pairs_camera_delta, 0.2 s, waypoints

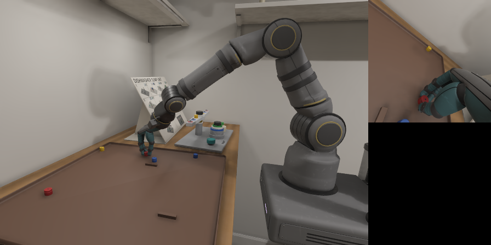R -127 99 692, -3 97 23, -79 -16 60, 8, tips 11 28 105, 21 49 107, 6 49 106. Base. Camera 283, 3 -97 -23

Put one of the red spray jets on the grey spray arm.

position x=+1 y=-20 z=-1 rotation rx=+0.0 ry=-0.2 rz=+0.0 grip=-8 thumb thumb_x=+2 thumb_y=+9 thumb_z=-2 index index_x=-1 index_y=-6 index_z=-2 middle middle_x=+0 middle_y=-2 middle_z=-1
